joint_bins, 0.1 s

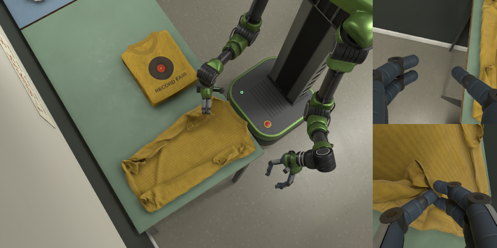R joints -18 13 102 1 -113 -35, 565 -2 889, 39 54 -74, 44 60 67, 0, tips 0 -4 146, 12 7 147, -12 4 147. L joints 42 17 118 63 -112 75, 550 443 1057, 68 6 -73, 9 -100 0, 44, tips 0 31 145, 12 -30 147, -12 -30 147. Torso joints 610. Base. Camera 987 468 2715, -16 -25 -96, -82 58 -1

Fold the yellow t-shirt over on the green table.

126 131 122 126 128 127 0 128 128 128 128 128 128 128 128 128 128 128 128 128 128 128 89 128 128 128 128 128 128 128 128 128 128 128 128 128
